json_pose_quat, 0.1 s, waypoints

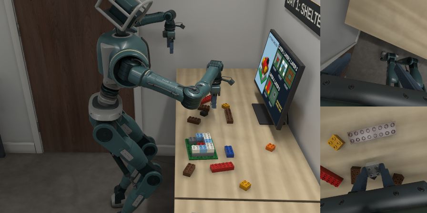R 478 -141 73, 1 -1 -100, -15 -99 0, 31. L 332 399 202, 1 0 -100, 0 -100 0, 110. Base. Camera 3 -1720 934, 11 87 -47, 99 -13 -1
{"right": {"position": [0.478, -0.141, 0.073], "rotation": [0.002, 0.997, -0.076, 0.007], "gripper": 0.031}, "left": {"position": [0.332, 0.399, 0.202], "rotation": [0.001, -1.000, 0.000, -0.003], "gripper": 0.110}, "base": [0.000, 0.000, 0.000]}

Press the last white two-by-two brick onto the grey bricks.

{"right": {"position": [0.422, -0.223, 0.081], "rotation": [0.001, 0.995, -0.097, -0.001], "gripper": 0.000}, "left": {"position": [0.332, 0.398, 0.202], "rotation": [0.000, -1.000, 0.000, 0.000]}}
